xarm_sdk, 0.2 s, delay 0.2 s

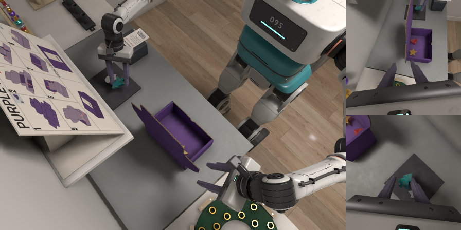R 601 -335 875, 26 22 -94, 64 -77 0, 52. L 619 200 1017, 16 -52 -84, -94 -33 2, 50. Base. Camera 786 244 1767, -26 -32 -91, -76 64 0
right.set_servo_cartesian([601.4, -335.4, 875.3, 179.8, -19.9, 40.1])
right.set_gripper_position(347)
left.set_servo_cartesian([619.2, 200.4, 1017.1, 178.6, -32.9, -70.0])
left.set_gripper_position(333)
base.move(0.0, 0.0, 0.0)

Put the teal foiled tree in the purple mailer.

right.set_servo_cartesian([555.9, -250.6, 910.5, 179.6, -20.0, 30.9])
right.set_gripper_position(333)
left.set_servo_cartesian([618.9, 200.5, 1017.3, 178.6, -32.8, -70.0])
base.move(-0.1, 0.0, 0.0)
